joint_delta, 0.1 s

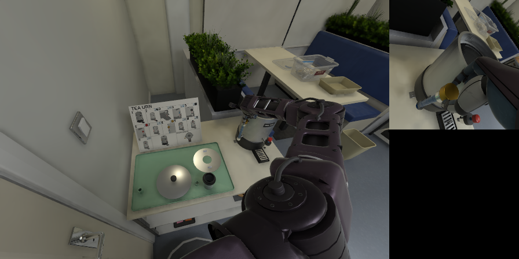R joints 48 80 -74 73 49 -55 89, 401 -615 255, 0 0 -100, 27 -96 0, 15, tips 12 19 105, 12 57 105, 5 37 52, -9 36 47, -18 35 43. Torso joints 850. Base. Head -37 48. Camera 113 -52 810, 54 -41 -74, -60 -80 0

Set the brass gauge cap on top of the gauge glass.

R497497499497498503503485t501510498i502489497m500500500r500500500l500500500 E501500
